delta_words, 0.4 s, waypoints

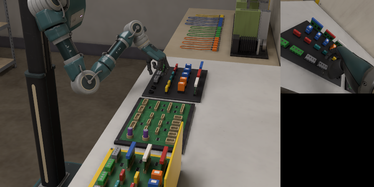R 76 638 1523, 0 100 0, 97 0 -26, 39, tips 15 20 124, 24 74 125, 6 73 125, -10 40 66, -22 39 60. Base. Camera 697, 0 44 90, 100 0 0

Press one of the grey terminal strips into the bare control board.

R down 22 away 1 close 11t500506500i500494500m500494500r500500500l500500500 B500500500
